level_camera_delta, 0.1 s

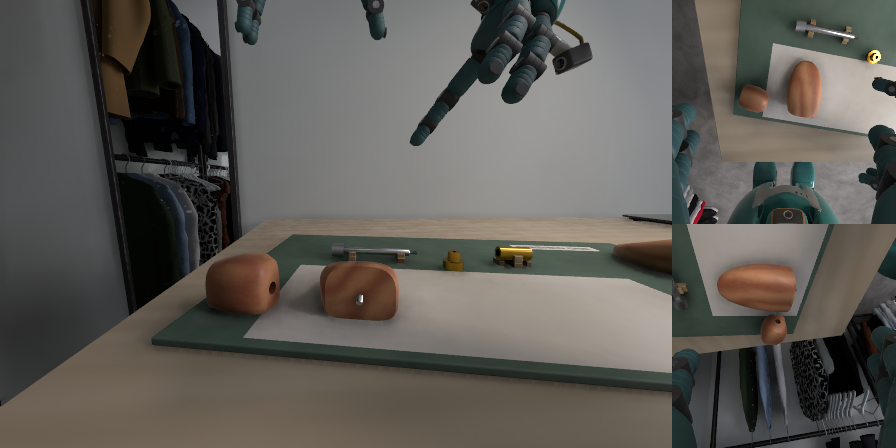R 115 -65 267, -57 81 -15, 9 -12 -99, 126, tips 0 -75 146, 12 74 147, -12 74 147. L -27 -173 323, 0 100 0, 100 0 0, 126, tips 0 75 145, 12 -74 147, -12 -74 147. Base. Head 0 10. Camera 143, 0 18 98, 100 0 0

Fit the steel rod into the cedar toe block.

R521512506503503479500t500500500i500500500m500500500 L500500500 B500500500 E500500
